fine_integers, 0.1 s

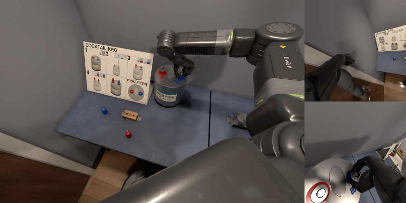R 450 -359 211, 0 -1 -100, -5 -100 1, 26, tips 7 26 124, 25 65 125, 7 68 125, -10 43 56, -22 42 50. L 344 354 612, 0 0 -100, -100 0 0, 96, tips 15 12 123, 21 -106 124, 4 -106 125, -13 -107 122, -28 -104 102. Base. Head -23 54. Camera 58 -29 660, 53 -23 -81, -40 -92 0
45042,-35898,21064,31299,-857,71,2562,743,2583,12366,2471,6499,12497,656,6790,12526,-984,4313,5553,-2190,4225,5050,34389,35382,61163,-22210,22217,59,9600,1503,1198,12309,2111,-10565,12424,402,-10619,12530,-1256,-10691,12154,-2816,-10436,10223,0,0,0,-4085,9497

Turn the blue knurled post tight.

44948,-35927,21194,31297,-857,66,3417,943,1983,12366,2371,7099,12497,656,7290,12526,-984,4213,5653,-2190,4125,5150,34388,35394,61165,-22212,22217,67,9600,1503,1198,12309,2111,-10565,12424,402,-10619,12530,-1256,-10691,12154,-2816,-10436,10223,-16,7,3,-4083,9495
